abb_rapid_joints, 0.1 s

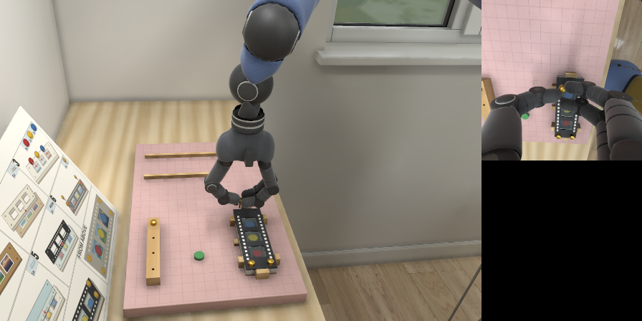R joints 117 22 -124 109 -60 15 -20, 720 -66 936, 1 0 -100, -97 -24 -1, 1, tips 0 -14 158, 15 13 161, -15 7 158. Torso joints 661. Camera 690 643 1502, 4 -84 -55, -99 -9 6
MoveAbsJ [117.1,22.0,-124.5,109.5,-59.8,15.4,-19.5], vmax, fine, tool0;
g_MoveTo 1.4;
Set_thumb [0.0,-13.7,158.3];
Set_index [15.2,13.4,160.7];
Set_middle [-15.2,7.2,158.1];
Set_torso [660.7];

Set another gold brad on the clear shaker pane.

MoveAbsJ [116.6,22.1,-124.7,109.3,-59.7,14.9,-19.7], vmax, fine, tool0;
g_MoveTo 0.0;
Set_thumb [0.0,-9.5,155.6];
Set_index [15.2,7.1,157.5];
Set_middle [-15.2,7.4,158.2];
